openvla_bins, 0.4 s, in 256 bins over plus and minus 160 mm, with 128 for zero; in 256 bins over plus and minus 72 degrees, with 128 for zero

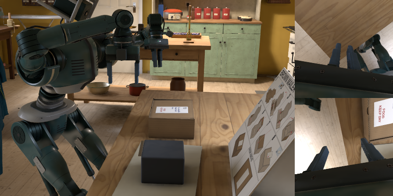R -83 -62 1370, 0 96 27, 100 2 -7, 80. L 48 -156 1854, 6 100 0, -82 5 -57, 16. Base. Camera 500, 1 -96 -27

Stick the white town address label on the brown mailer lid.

done
